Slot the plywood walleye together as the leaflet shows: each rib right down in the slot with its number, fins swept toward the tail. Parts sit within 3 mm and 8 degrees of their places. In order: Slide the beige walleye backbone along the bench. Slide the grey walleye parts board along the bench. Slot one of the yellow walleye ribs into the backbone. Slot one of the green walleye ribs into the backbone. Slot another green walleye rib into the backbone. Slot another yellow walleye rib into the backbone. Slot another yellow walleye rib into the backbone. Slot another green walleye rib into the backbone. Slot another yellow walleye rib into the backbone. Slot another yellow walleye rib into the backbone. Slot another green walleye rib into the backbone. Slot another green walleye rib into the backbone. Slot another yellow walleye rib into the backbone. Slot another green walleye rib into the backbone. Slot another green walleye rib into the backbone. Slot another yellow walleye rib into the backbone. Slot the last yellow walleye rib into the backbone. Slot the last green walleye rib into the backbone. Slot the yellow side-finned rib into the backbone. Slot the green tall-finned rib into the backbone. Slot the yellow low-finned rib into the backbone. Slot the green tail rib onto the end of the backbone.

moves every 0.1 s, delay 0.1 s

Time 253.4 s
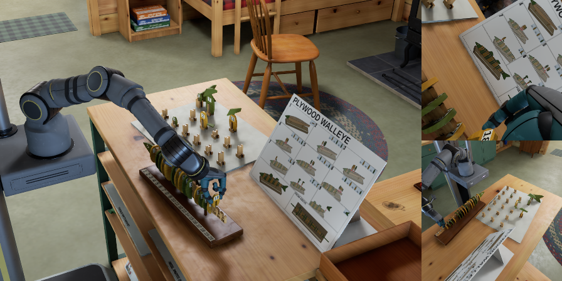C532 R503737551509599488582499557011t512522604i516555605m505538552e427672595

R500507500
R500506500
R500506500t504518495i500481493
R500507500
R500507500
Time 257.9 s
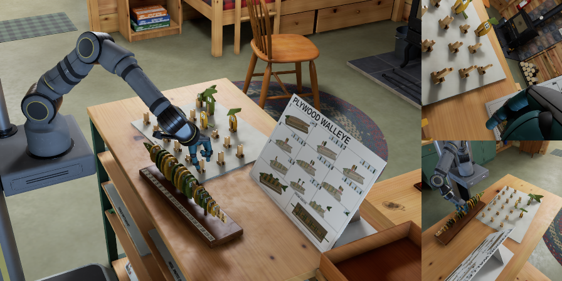C532 R492731592515599492554499584022t513515605i513563605m505536562e416651616

R481500572500477500500
R481500572500477501500
R481500571500477501500
R481500571500476501500
R481500571500476500500
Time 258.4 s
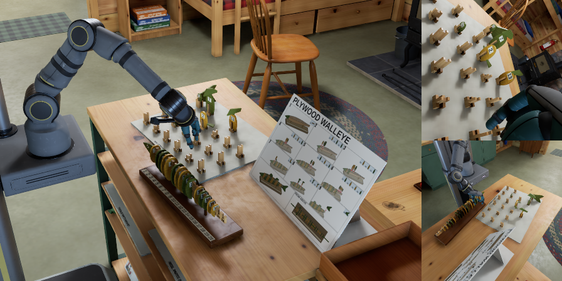C532 R483731623517599497522499598022t513515605i513563605m505536562e410646624

R481500571500476500500
R481500571501477500500
R481500570500477500500
R482500571500478500500e496501520
R482499571500478500500e498503522
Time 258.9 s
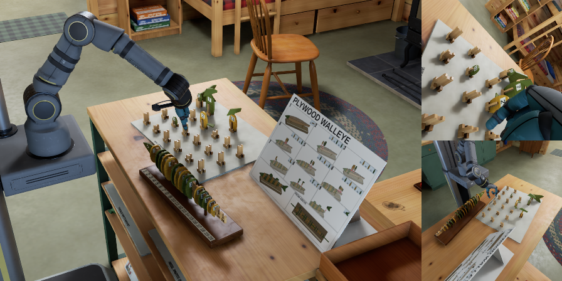C532 R477731648517598502493499600022t513515605i513563605m505536562e407645630

R482500571500478500500
R482500570501479500500
R482503569500479500500
R483512565500480500500
R485523558500482500500
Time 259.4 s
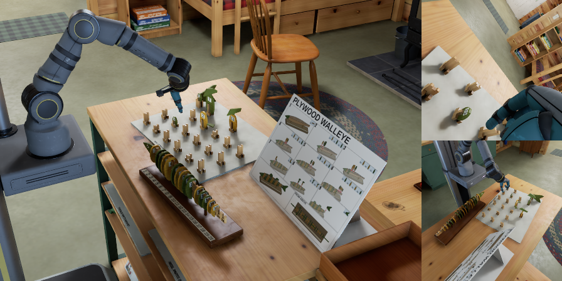C532 R469732679516599506462500592022t513515605i513563605m505536562e407648639

R488534544501484500500
R492540529501487500500
R496538515501490499500
R499532507500492499500
R500520502
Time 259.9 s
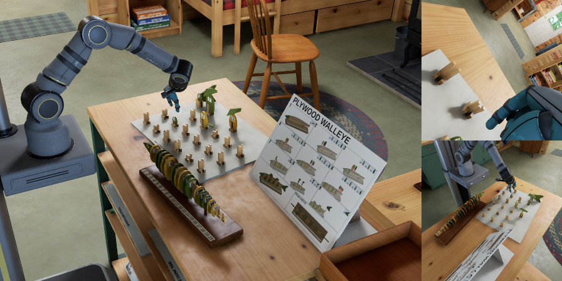C532 R465745691515598509447500585022t513515605i513563605m505536562e414656645

hold
hold
hold
R500500500
hold
R500505500
